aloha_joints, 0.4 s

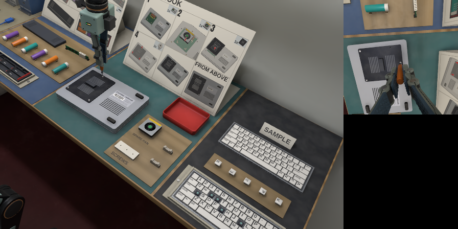R joints 19 46 34 89 -30 54 -77, 577 39 108, -1 0 -100, 98 20 -1, 11. Torso joints 371. Base. Camera 21 -596 739, 59 35 -73, 59 -80 9
[0.331, 0.811, 0.595, 1.560, -0.521, 0.945, -1.342, 0.08, 0.371, 0.000, 0.000, 0.000]

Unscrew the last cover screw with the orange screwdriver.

[0.448, 0.894, 0.790, 1.551, -0.702, 1.012, -2.194, 0.04, 0.371, 0.000, 0.000, 0.000]
